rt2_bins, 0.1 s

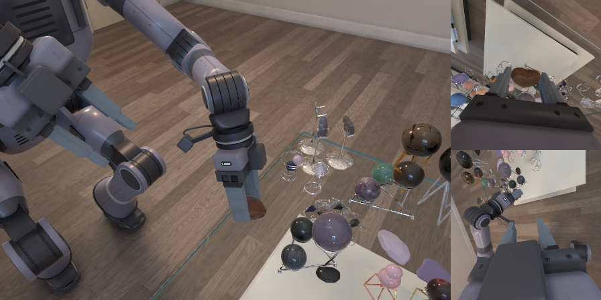R 485 -53 361, 32 43 -85, -2 -89 -45, 45. L 587 104 151, 31 -14 -94, -26 94 -23, 59. Camera 787 -199 596, -48 59 -66, 80 61 -3

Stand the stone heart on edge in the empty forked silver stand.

0 131 121 123 141 120 125 133 127 124 139 119 130 138 123
